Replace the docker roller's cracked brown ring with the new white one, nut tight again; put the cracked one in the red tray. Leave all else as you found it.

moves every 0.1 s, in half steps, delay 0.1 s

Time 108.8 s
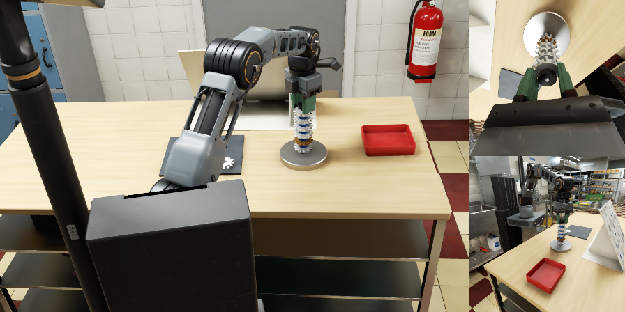C535 R530686565500600500546500411036e486614495

R500500500500622500500
R500498500502622499500
R500500500502622499500
R499500498500622500500
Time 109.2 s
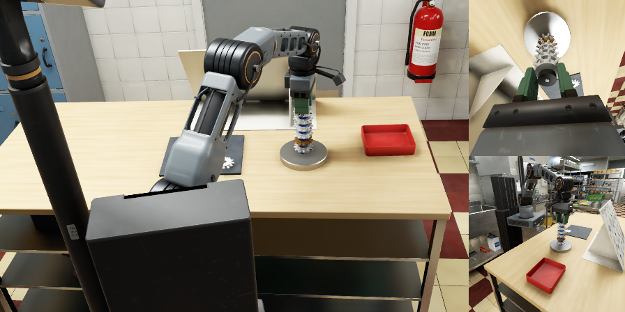C535 R530686565500600500452500412036e486614495

R500500500500622500500
R500500500500622500500
R500500500502622499500
R500500500502622499500
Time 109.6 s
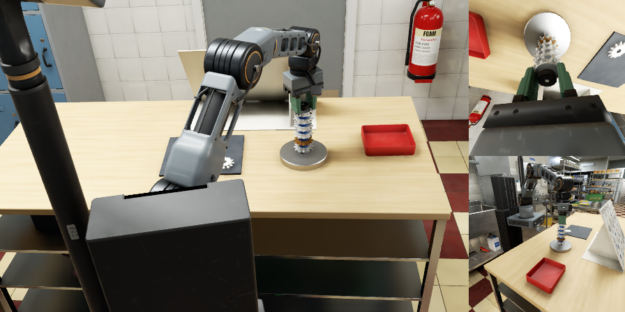C535 R530686565500600500402500481036e486614495

R500500500500622500500
R500500500500620500500
R500500500500620500500
R498500501502622499500
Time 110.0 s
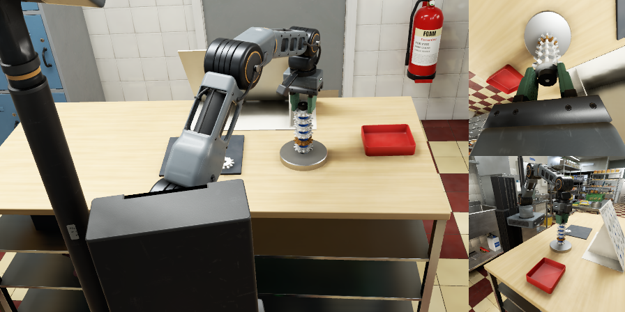C535 R530686565500600500422500563036e486614495

R498500501502622499500
R500500500502622499500
R502500499500622500500
R500500500500622500500
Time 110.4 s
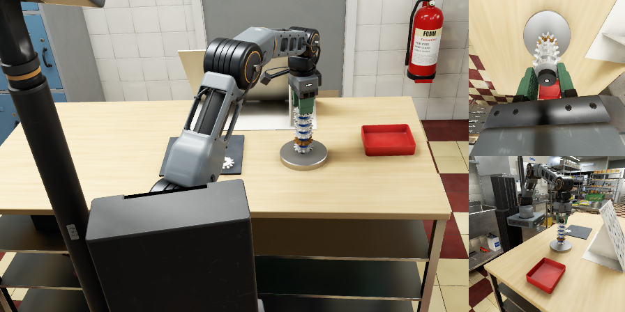C535 R530686565500600500498500600036e486614495

R500500500500620500500
R500498500502620499500
R500500500502622499500
R500500500502622499500
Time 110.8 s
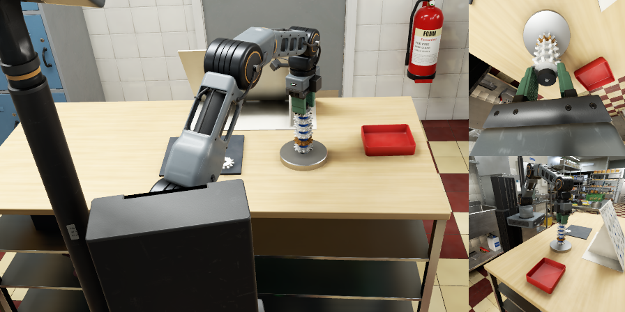C535 R530686565500600500575500566036e486614495

R500500500500596500500
R500500500500550500500
R500500500
hold
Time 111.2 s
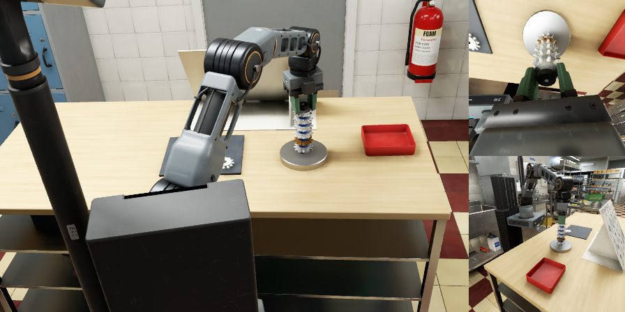C535 R530686565500600500596500527036e486614495

hold
R500500500500500500483
hold
hold
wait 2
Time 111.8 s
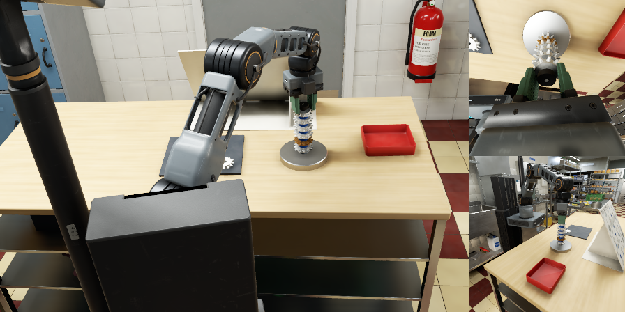C535 R530686565500600500596500527029e486614495

hold
hold
hold
R500500500500474500500
R500500500500428500500
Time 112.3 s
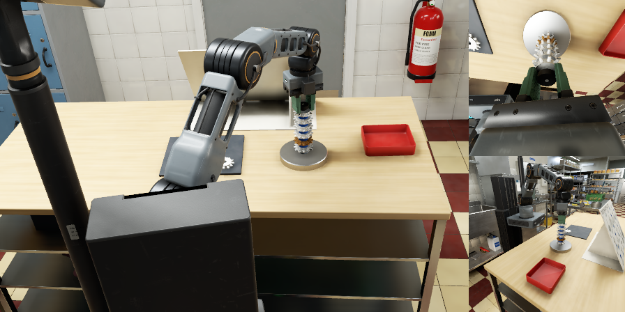C535 R530686565500600500596500529029e486614495

R500500500500392500500
R500500500500380500500
R500500500498378501500
R500500500498378501500
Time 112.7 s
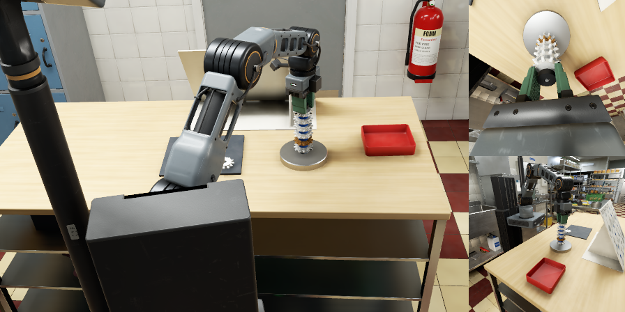C535 R530686565500600500541500591029e486614495

R500500500498378501500
R500500500498378501500
R500500500498378501500
R500500500497378499500
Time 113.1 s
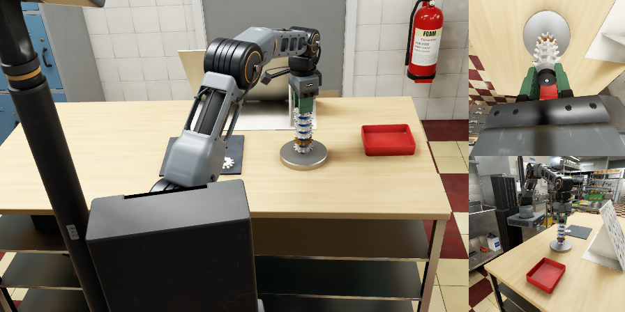C535 R530686565500600501456499590029e486614495

R500500500497378499500
R500500500497378499500
R500500500497378499500
R500500500497378499500
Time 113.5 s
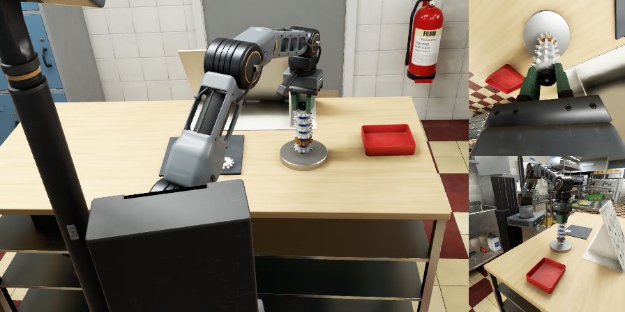C535 R530686565499600501403499524029e486614495

R502500499497380499500
R502500499499380498500
R502500499499378498500
R502500499499378498500
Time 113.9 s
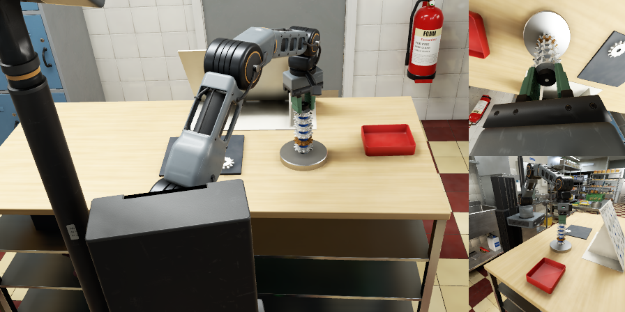C535 R530686565500600500419500441029e486614495

R502500499499378498500
R502500499499378498500
R502500499500378500500
R502500499498378501500
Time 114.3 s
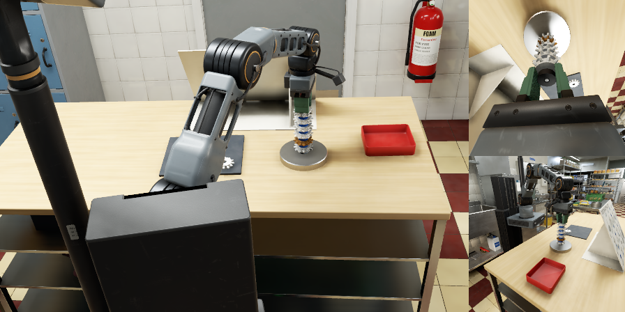C535 R530686565500600500493500400028e486614495

R502500499498378501500
R500500500498378501500
R500500500499404498500
R500500500499450498500
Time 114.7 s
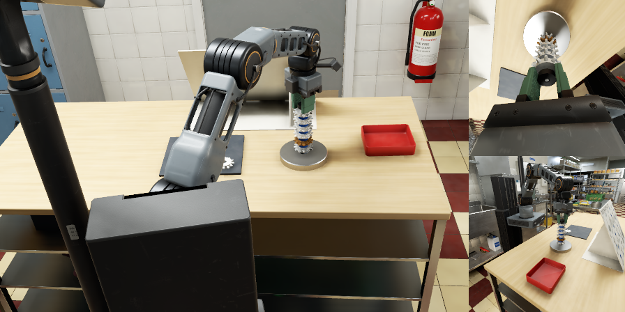C535 R530686565500600500568500426028e486614495

hold
hold
hold
R502500499498500501515
R502500499498500501507
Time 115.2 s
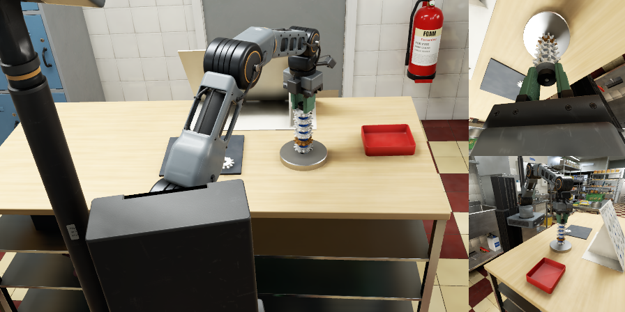C535 R530686565500600500572500431028e486614495

hold
hold
hold
hold
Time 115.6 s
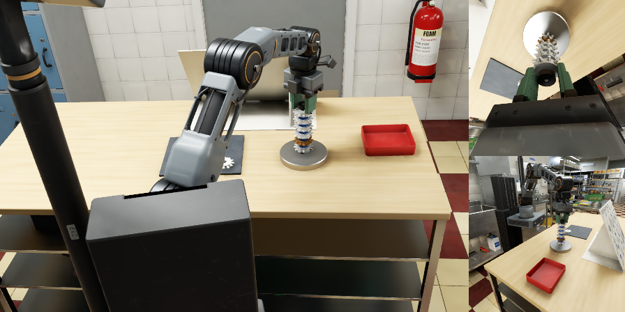C535 R530686565500600500572500431035e487614495

R498500501499526498500
R500500500501574497500
R500500500502608499500
R500498500502620499500
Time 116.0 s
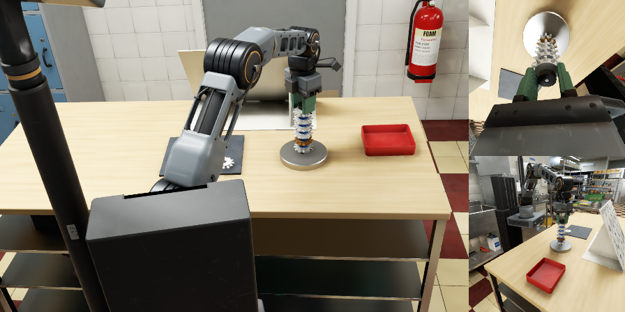C535 R530686565500600500536500407035e486614495

R500500500500622500500
R500500500500622500500
R500500500500622500500
R500500500502622499500
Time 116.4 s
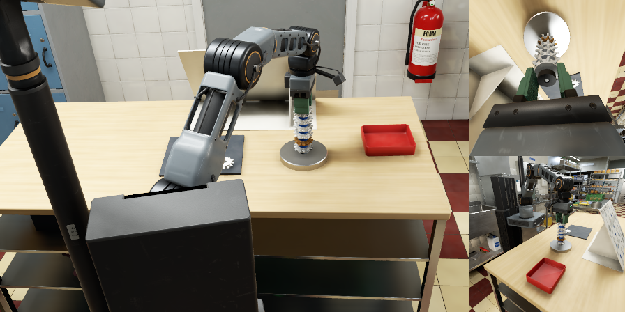C535 R530686565500600500451500413035e486614495

R500500500502622499500
R500500500502620499500
R500500500500620500500
R500500500500622500500
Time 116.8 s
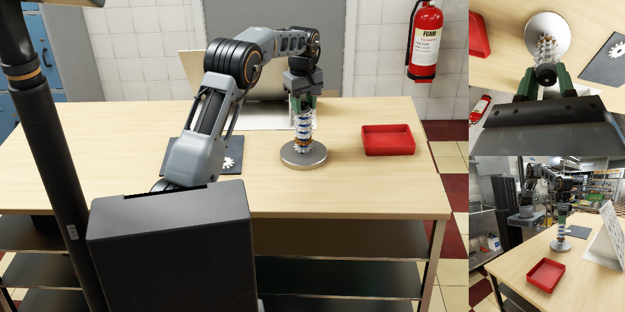C535 R530686565500600500402500481035e486614495

R500500500500622500500
R500500500502622499500
R500500500502622499500
R500498500502622499500
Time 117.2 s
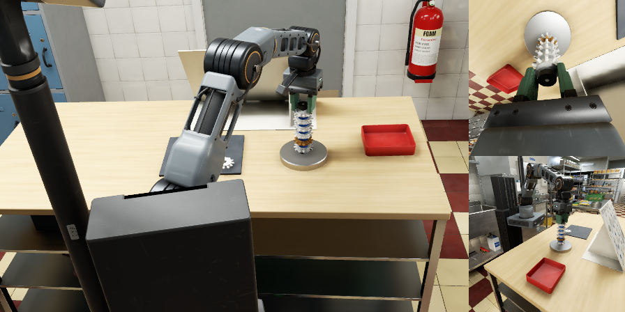C535 R530686565500600500422500563035e486614495

R500498500500620500500
R500500500500620500500
R500502500502622499500
R500500500502622499500
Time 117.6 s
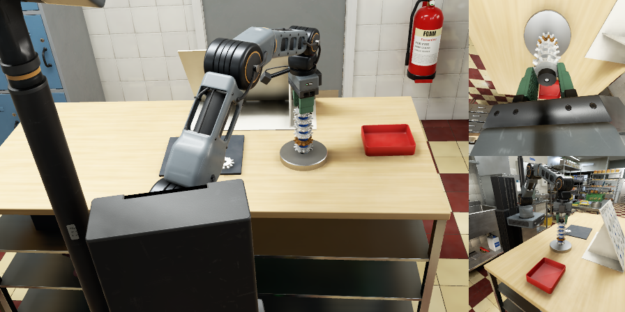C535 R530686565500600500498500600035e486614495

R500498500502622499500
R500500500502622499500
R500500500500622500500
R500500500500622500500
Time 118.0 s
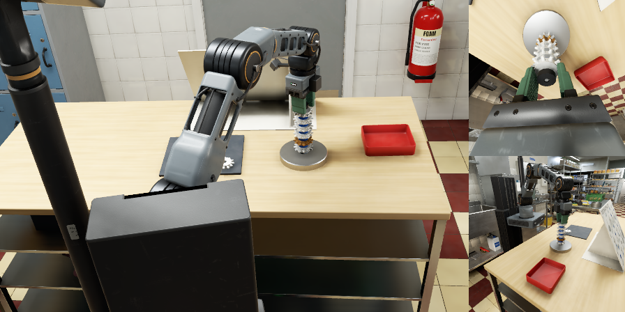C535 R530686565500600500575500566035e486614495

R500500500502596499500
R500500500502548499500
R500498500500514500500
R500500500
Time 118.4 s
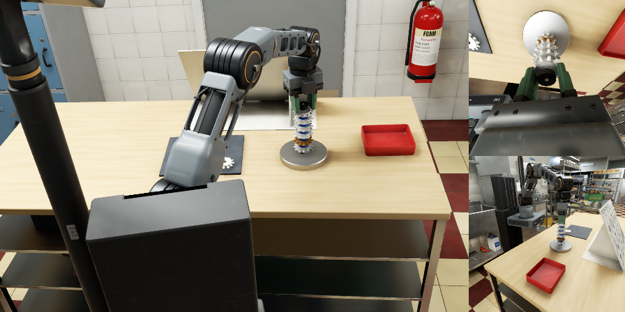C535 R530686565500600500596500528035e486614495

hold
hold
R500500500500498500483
hold
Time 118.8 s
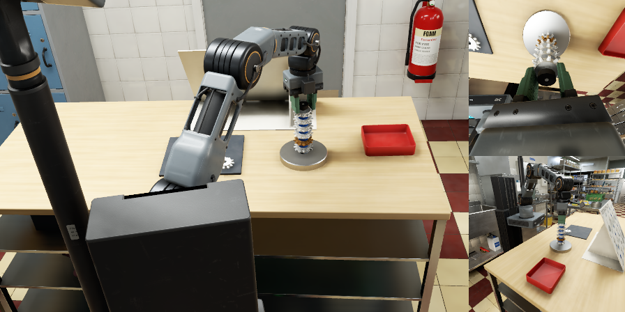C535 R530686565500600500596500528035e486614495

hold
hold
hold
hold
R500500500500474500500
